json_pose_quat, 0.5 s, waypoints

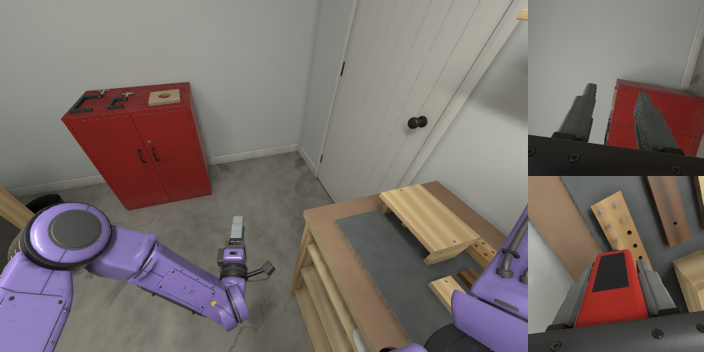R 154 -788 193, 1 -1 -100, 26 97 0, 46. L 489 -45 128, 96 -26 2, 2 0 -100, 44. Base. Head -15 43. Camera 130 -22 656, 71 -20 -68, -27 -96 0
{"right": {"position": [0.154, -0.788, 0.193], "rotation": [0.003, 0.132, 0.991, -0.003], "gripper": 0.046}, "left": {"position": [0.489, -0.045, 0.128], "rotation": [0.434, -0.424, 0.556, -0.568], "gripper": 0.044}, "base": [0.000, 0.000, 0.000], "head": [-0.270, 0.750]}

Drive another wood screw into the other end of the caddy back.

{"right": {"position": [0.204, -0.770, 0.262], "rotation": [0.028, 0.181, 0.983, -0.017], "gripper": 0.036}, "left": {"position": [0.490, -0.045, 0.127]}}
